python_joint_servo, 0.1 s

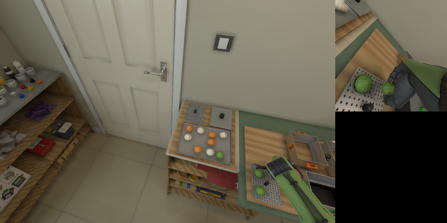R joints -9 41 81 -57 45, 367 -545 63, -22 -26 -94, 77 -64 0, 34, tips 15 22 124, 23 70 126, 6 71 125, -10 42 60. Torso joints 867. Base. Camera 129 -9 821, 67 -8 -74, -11 -99 0
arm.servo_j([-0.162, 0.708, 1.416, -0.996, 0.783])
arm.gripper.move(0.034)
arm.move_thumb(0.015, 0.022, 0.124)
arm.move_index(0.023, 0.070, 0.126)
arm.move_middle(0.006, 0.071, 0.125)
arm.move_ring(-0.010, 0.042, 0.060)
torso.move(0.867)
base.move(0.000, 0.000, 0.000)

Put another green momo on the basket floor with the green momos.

arm.servo_j([-0.166, 0.691, 1.359, -0.881, 0.712])
arm.gripper.move(0.019)
arm.move_thumb(0.015, 0.026, 0.124)
arm.move_index(0.023, 0.068, 0.125)
arm.move_middle(0.006, 0.070, 0.125)
